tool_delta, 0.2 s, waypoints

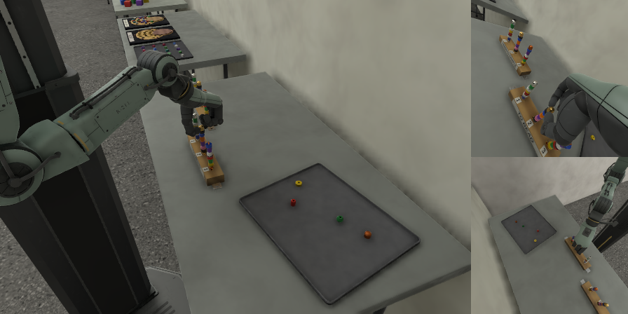R -109 489 758, 0 100 0, 65 0 76, 5, tips 22 39 129, 24 74 130, 8 52 88, -13 48 79. Base. Camera 594, -2 61 79, 100 3 0

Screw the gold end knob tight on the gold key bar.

R500501500500500475501t500500500i500500500m500500500r500500500 B500500500
